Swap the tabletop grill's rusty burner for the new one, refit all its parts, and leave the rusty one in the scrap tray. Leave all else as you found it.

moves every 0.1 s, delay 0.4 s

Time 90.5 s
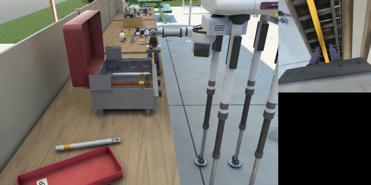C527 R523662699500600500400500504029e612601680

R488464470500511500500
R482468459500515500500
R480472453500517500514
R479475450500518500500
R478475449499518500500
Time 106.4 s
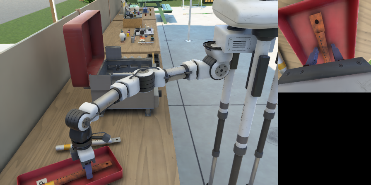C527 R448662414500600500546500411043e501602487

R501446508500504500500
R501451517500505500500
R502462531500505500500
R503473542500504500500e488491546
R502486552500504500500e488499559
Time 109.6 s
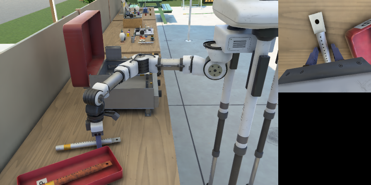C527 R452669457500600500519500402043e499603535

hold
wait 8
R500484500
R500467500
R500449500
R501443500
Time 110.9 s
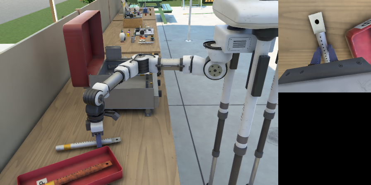C527 R452669457500600500519500402023e499603535

R500440500
R500440500
R501440500
R501440500
R501440499
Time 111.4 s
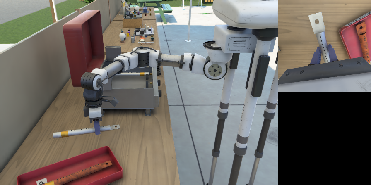C527 R452646457500600500519500402023e499592535

R500441499
R502446500
R506453500
R520465499
R535478499
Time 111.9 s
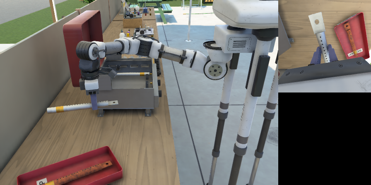C527 R452619457500600500519500402023e501580532

R549489500
R556496499
R559500499
R558500499
R551500499
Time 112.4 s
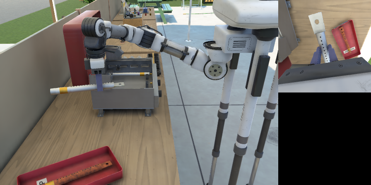C527 R464600457499600500519500402023e505568533

R540500499
R523501499
R509501500
hold
R500500500
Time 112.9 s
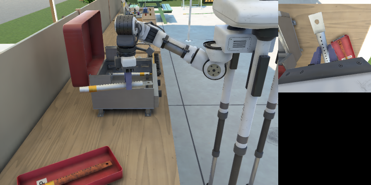C527 R490600456499600500519500402023e508566541

hold
B500499500
B500495500
B500490500
B500484500
B500479500
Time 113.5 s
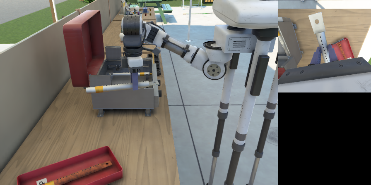C527 R493600456500600500519500402023e508566542

B500474501
B500470501
B500466501
B500463500
B501459500
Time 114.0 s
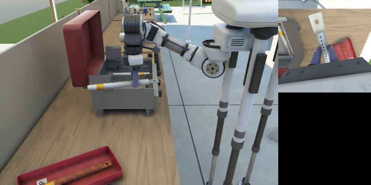C527 R493600463500600500519500402023e508566547

B501457501
B500455501
B500454501
B500454501
B500454501
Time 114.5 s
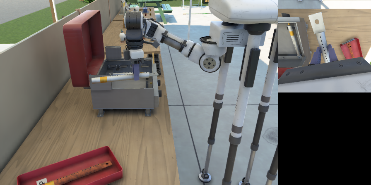C527 R494600481500600500519500402023e509566564

B500455501
B500456501
B501458501
B500461500
B500464500
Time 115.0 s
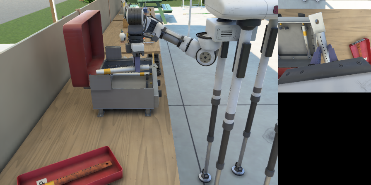C527 R495600503500600500519500402023e510566587

B500468500
B500472501
B500477501
B500482500
B500488500
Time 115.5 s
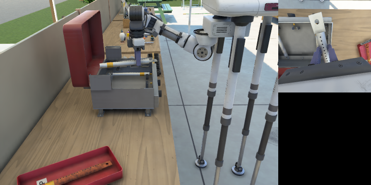C527 R496600525500600500519500402023e510566610

B500493500
hold
hold
hold
R496502505500508500500
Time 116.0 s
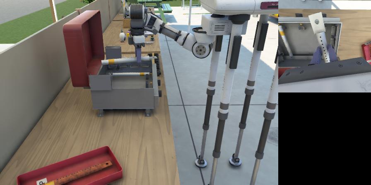C527 R496600533500600500520500402023e511566618

R492504510500516500500
R490506512500523500500
R491506511500527501500
R491506511500529501500
R491505512499529501500
